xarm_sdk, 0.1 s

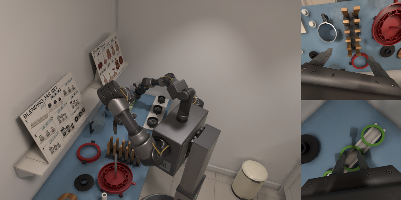R 726 -474 27, 49 -9 -86, -18 -98 -1, 35. L 411 80 271, 0 0 -100, 0 100 0, 110. Base. Camera -281 976 1364, 39 -70 -60, -83 -55 10
right.set_servo_cartesian([726.0, -474.4, 27.0, -179.7, -30.1, -10.5])
right.set_gripper_position(267)
left.set_servo_cartesian([410.8, 80.0, 270.5, 180.0, -0.1, -180.0])
left.set_gripper_position(850)
base.move(0.0, 0.0, 0.0)

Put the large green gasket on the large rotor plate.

right.set_servo_cartesian([725.3, -474.0, 24.4, -179.7, -30.2, -10.5])
left.set_servo_cartesian([410.8, 80.1, 270.5, 180.0, 0.0, -180.0])
base.move(0.3, 0.0, 0.0)
